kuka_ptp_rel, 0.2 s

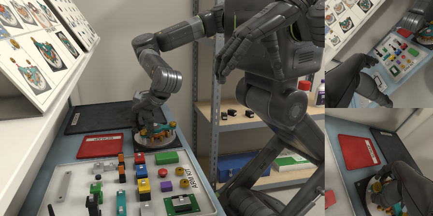R joints 77 15 -97 98 54 -114 149, 433 -81 794, 0 -1 -100, 41 -91 0, 37, tips 15 21 124, 24 72 125, 6 73 125, -10 41 61, -22 40 55. L joints 62 89 -27 144 96 -78 34, 303 263 1052, -1 0 -100, -91 41 1, 96, tips 15 12 123, 21 -106 124, 4 -106 125, -13 -107 122, -28 -104 102. Torso joints 261. Base. Camera 648 648 1185, -34 -86 -38, -92 38 -4

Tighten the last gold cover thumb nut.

R: PTP_REL {A1 0.95, A2 -0.19, A3 -0.83, A4 -0.11, A5 0.99, A6 1.14, A7 0.00}
R: GRIP(37.5)
R: SET_ring({ring_x 0.0, ring_y 0.3, ring_z 1.0})
R: SET_little({little_x 0.8, little_y -0.5, little_z 2.5})
L: PTP_REL {A1 0.04, A2 -0.02, A3 0.04, A4 -0.02, A5 0.05, A6 -0.06, A7 0.00}
